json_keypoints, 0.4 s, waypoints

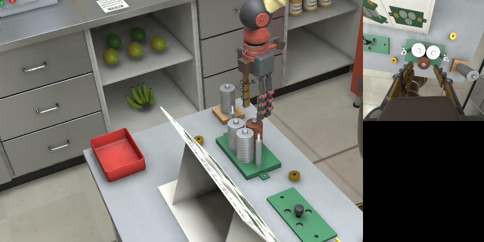R 566 -124 168, 1 -1 -100, 14 -99 1, 58. Base. Camera 1193 795 968, -32 -73 -60, -88 46 -9
{"arm": {"points": [565.4, -123.3, 287.6, 560.6, -85.1, 167.3, 571.8, -162.8, 167.8]}, "base": [0.0, 0.0, 0.000]}

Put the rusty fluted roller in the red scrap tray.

{"arm": {"points": [566.2, -124.7, 227.7, 561.0, -86.0, 107.7, 572.9, -163.5, 107.7]}}
